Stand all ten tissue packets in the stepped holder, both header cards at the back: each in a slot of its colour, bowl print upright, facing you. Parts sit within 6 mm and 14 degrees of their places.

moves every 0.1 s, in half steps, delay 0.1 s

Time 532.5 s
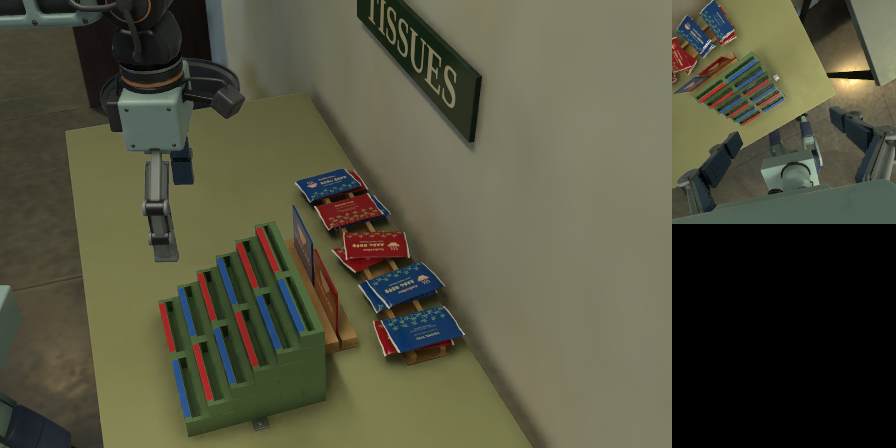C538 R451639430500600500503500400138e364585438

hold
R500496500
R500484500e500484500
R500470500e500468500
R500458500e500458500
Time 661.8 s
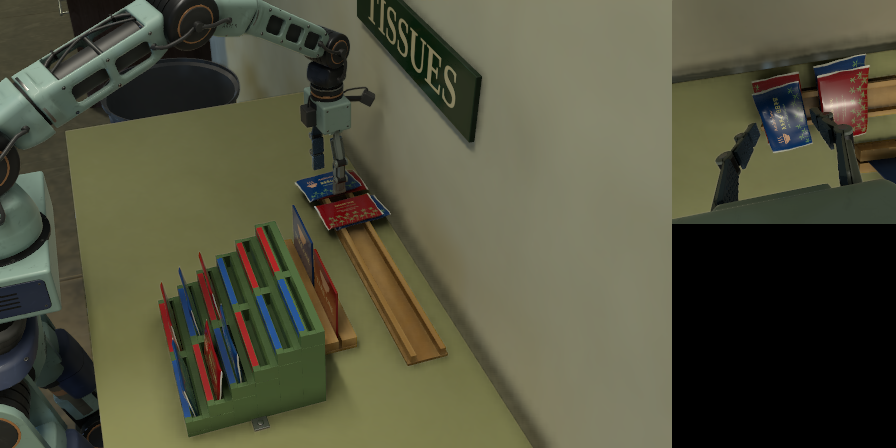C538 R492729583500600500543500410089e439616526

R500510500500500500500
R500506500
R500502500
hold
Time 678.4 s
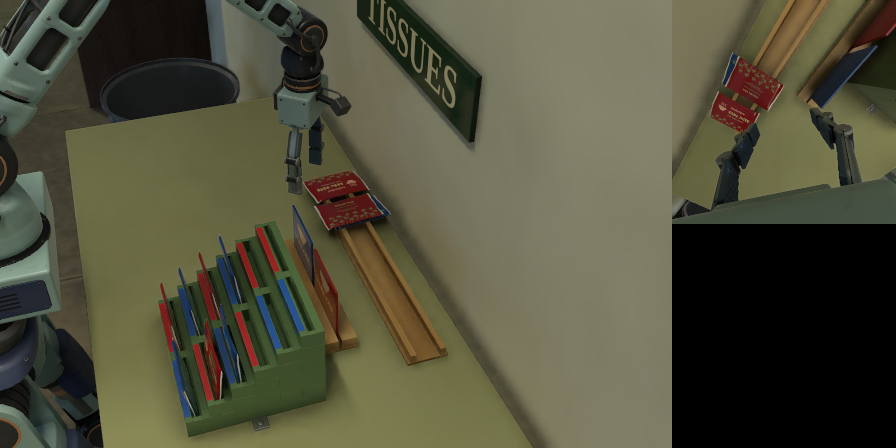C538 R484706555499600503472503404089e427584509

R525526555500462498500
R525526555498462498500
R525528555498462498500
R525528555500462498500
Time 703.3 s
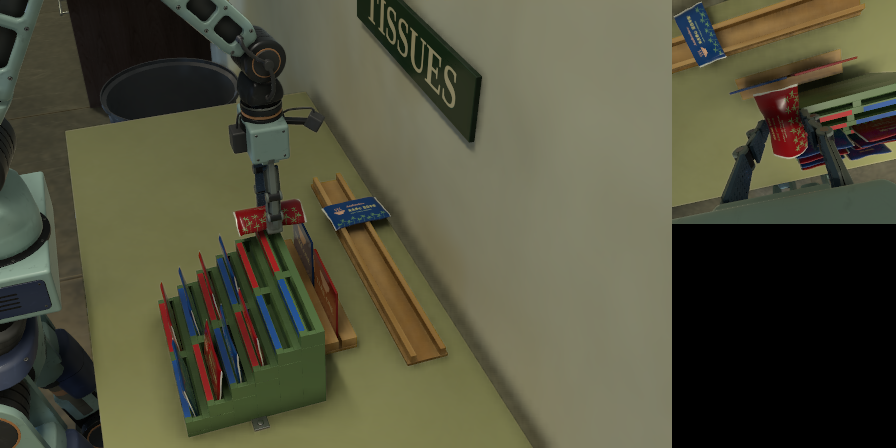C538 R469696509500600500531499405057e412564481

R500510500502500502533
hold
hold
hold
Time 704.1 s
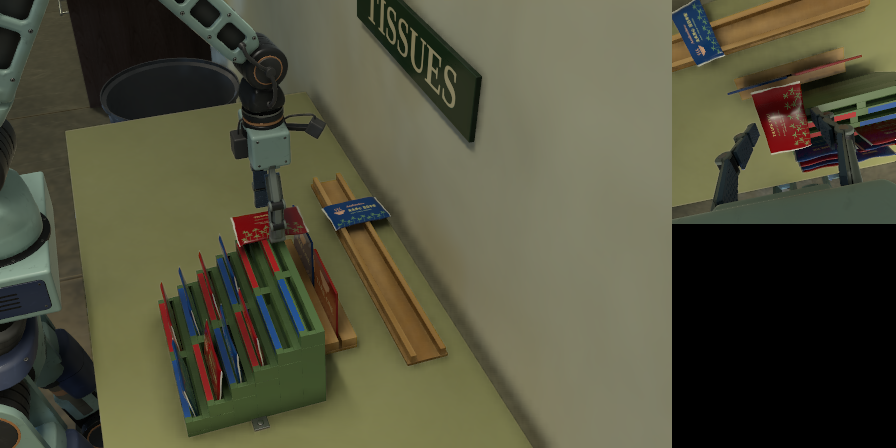C538 R469698509499600500531501405090e413565481

R498498502488500496500
R496498508480500492500
R496496510472502491500
R494496518466500489500
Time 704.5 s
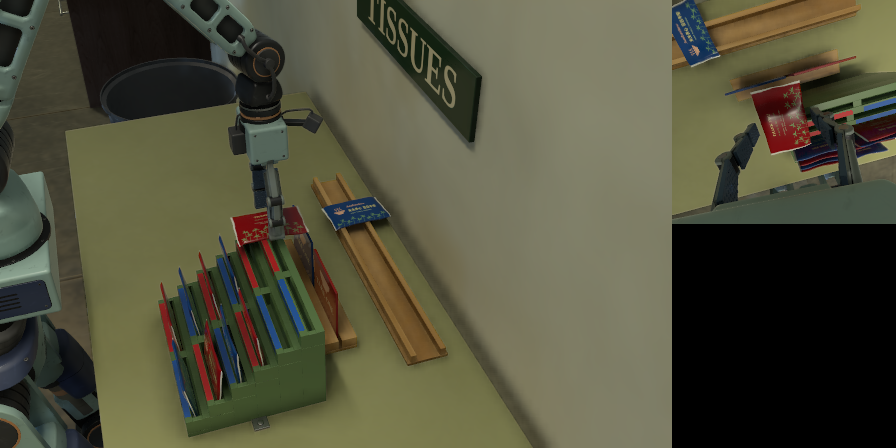C538 R469697510503599489531489406090e412565488

R495498526464500487500
R493500530464500487500
R493500528466500489500
R493500526466500489500
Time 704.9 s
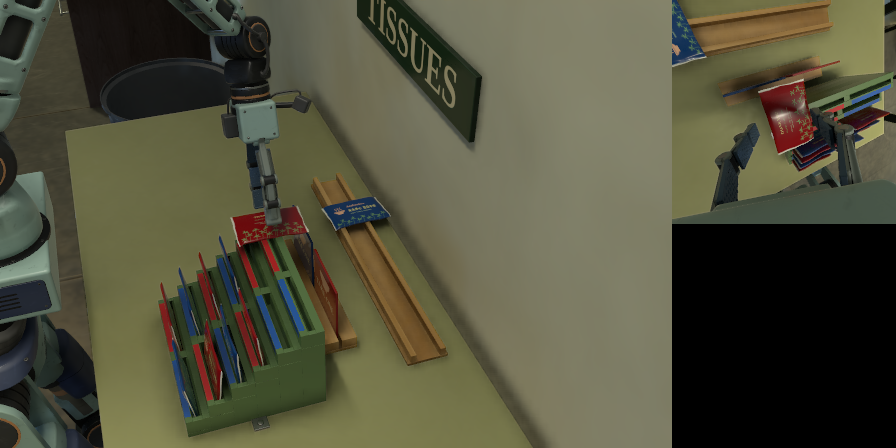C538 R467697515512592463529461412090e412570503

R492500524466500489460
R494508518466500489460
R496514512466500489460
R498516506466500489500
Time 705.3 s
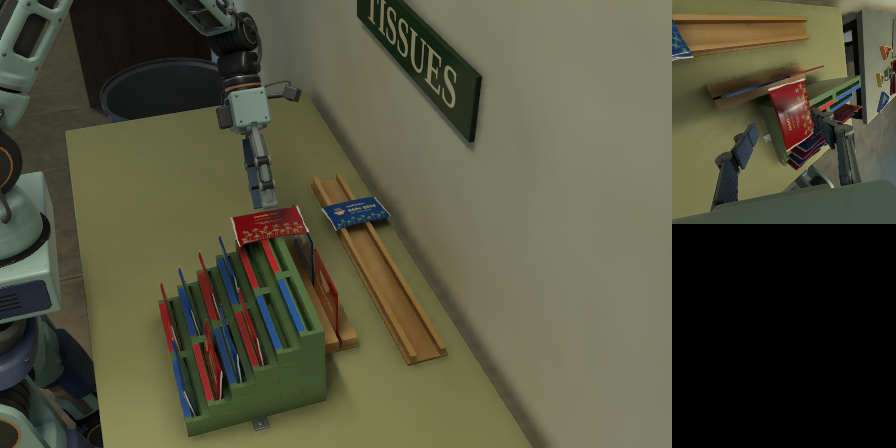C538 R465698520519578441524438426090e413579519

R500516502470498489500
R502512494476498490500
R506506486482500494500
R506504484488500496461
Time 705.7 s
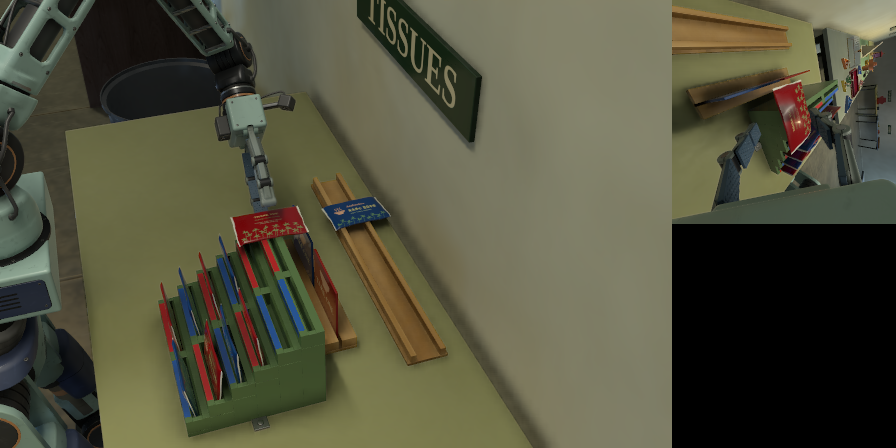C538 R466701519525562425519422441075e414588530

R504502488492500498500
hold
hold
R500502500500500500500
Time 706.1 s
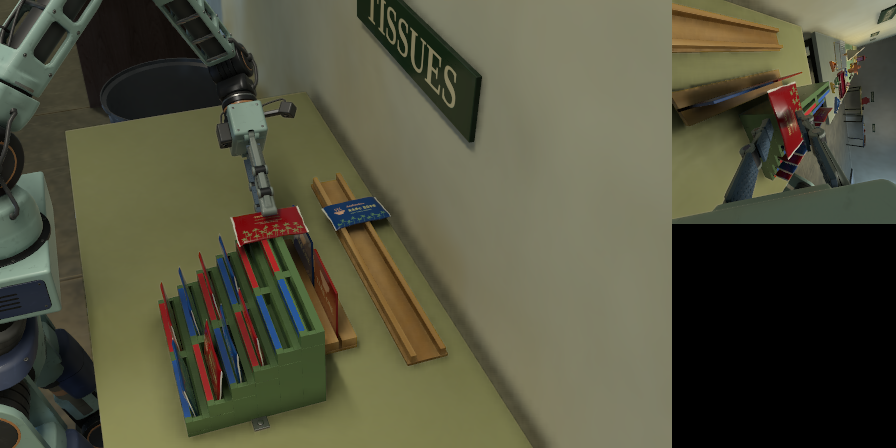C538 R466701517525558422518418445042e414590531

hold
hold
hold
R498504490500502500500
R498506482500504500500
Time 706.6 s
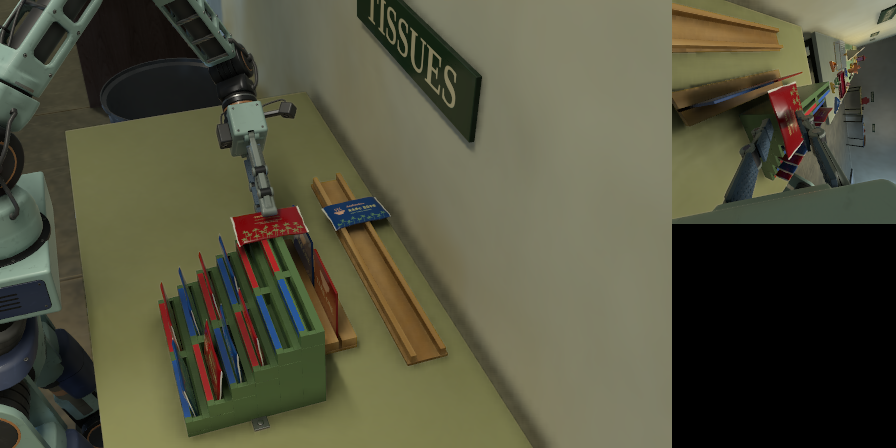C538 R466702517525558422518418445042e414590531

R502504478
R504500480
R504492488
R502484496
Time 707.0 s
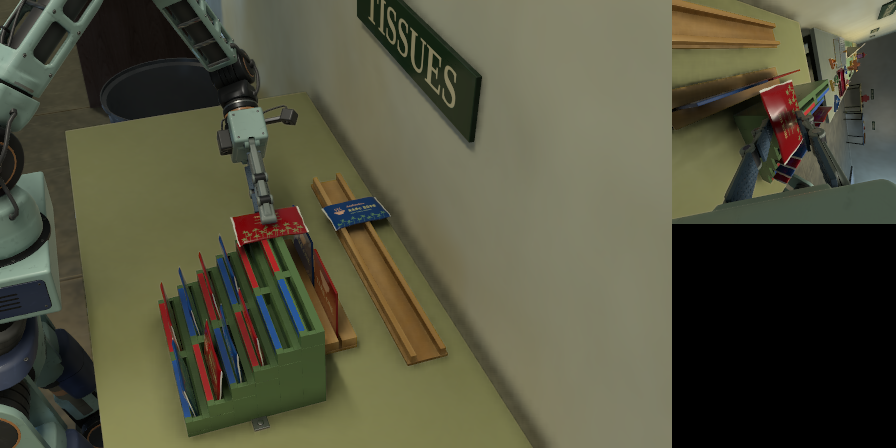C538 R467702512524558422517418445042e415589529

R500474498
R500470498
R502470498
R502474496498502500465e500486486
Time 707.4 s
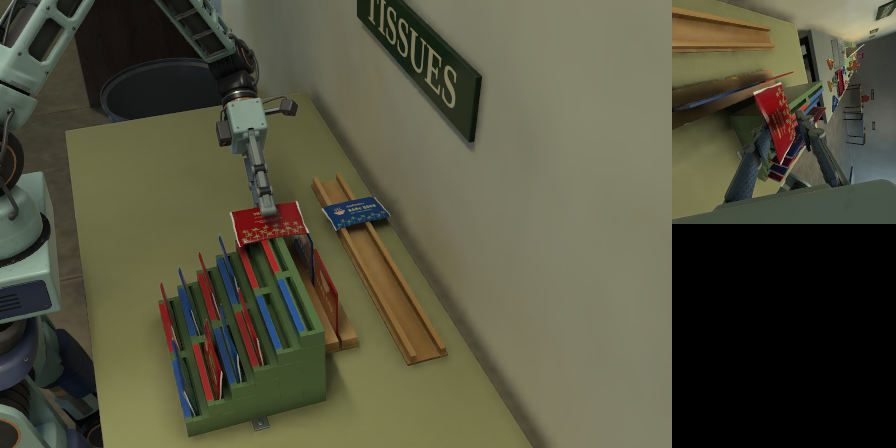C538 R467696512524558422517418445042e413585527

R500484494
R502494496500500500500
R500498498
hold
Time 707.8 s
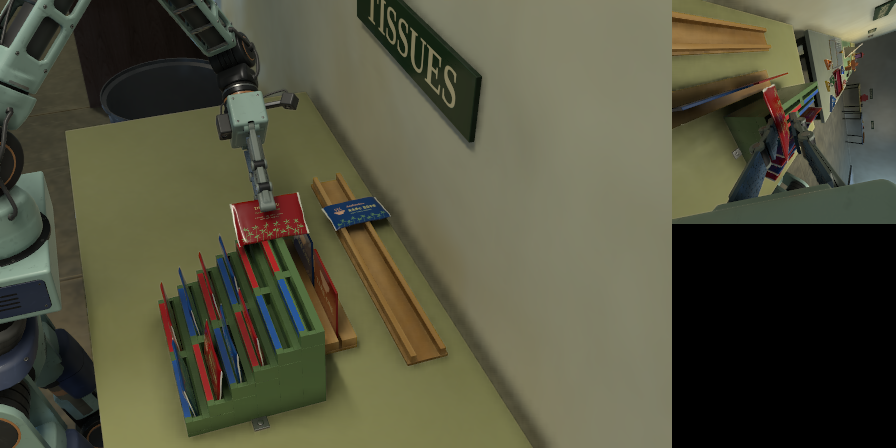C538 R467693511524558422517418445007e413584525

hold
R500498500500500500497
R500488500
R500478498502496502500
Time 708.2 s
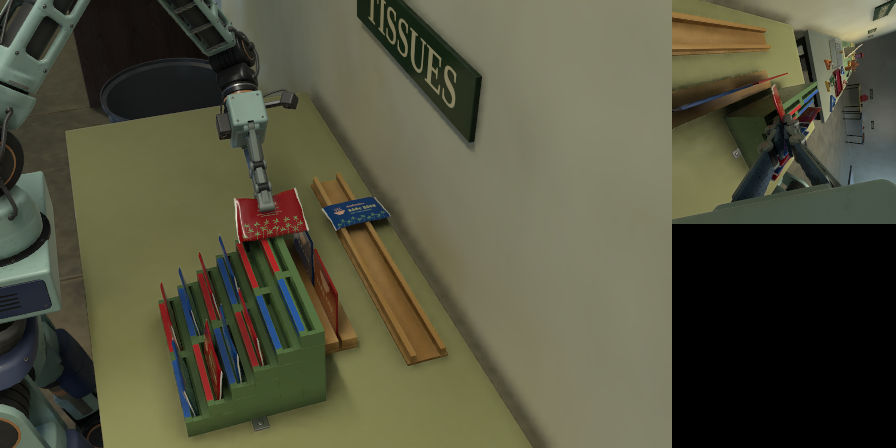C538 R467692511524558422517418445002e413583525

R500476494506490510500
R500478490508484516500
R500482486512480522500
R498484484514476524500
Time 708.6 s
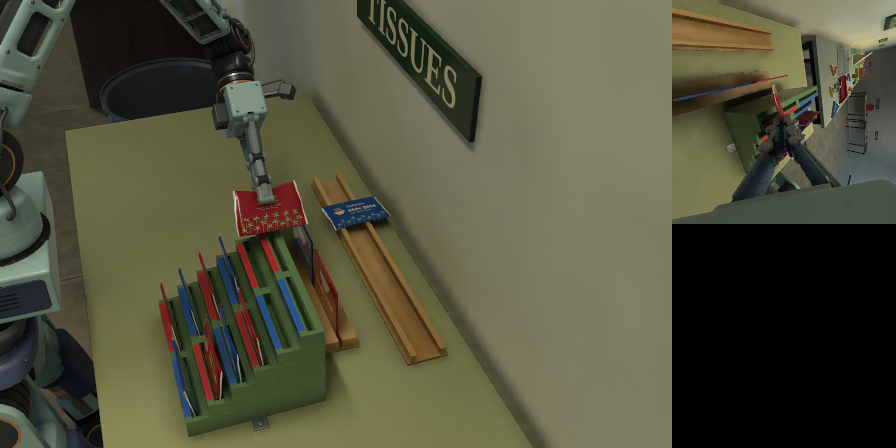C538 R467688509525565428532425443001e410575516

R498488484515476526500
R498488486515476526500
R500488486515476526500
R500488484515476526500
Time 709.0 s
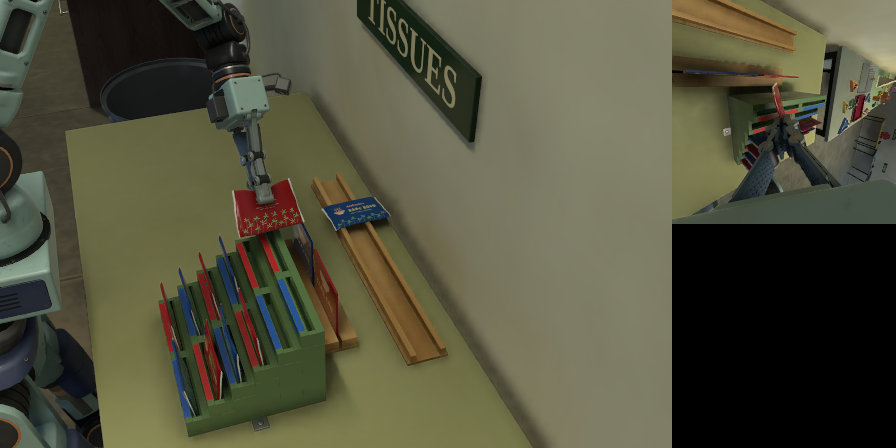C538 R467685506524577441556439443001e406567504

R498490486515476526500
R498488486515474526500
R498488484515476526500
R498488484515476526500
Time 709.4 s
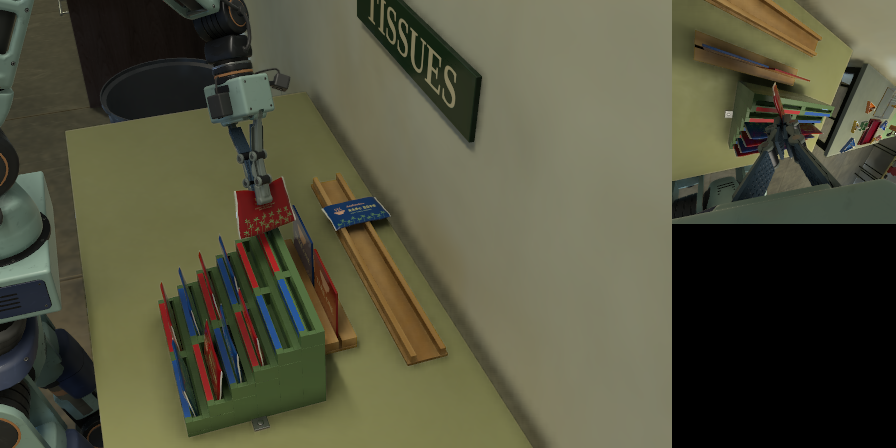C538 R466682503518587455576458450001e402562493

R498490484514474524500
R498494486516472520500
R498498486518470518500
R500502484518468514500
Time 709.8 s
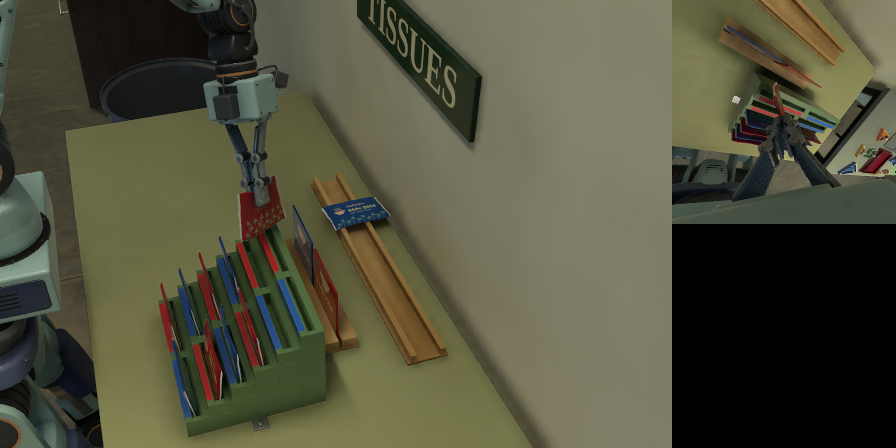C538 R466681500512594469590477463001e398559485

R500504484518468510500
R498504486518468510500
R498504486520468510500
R498506486520468510500
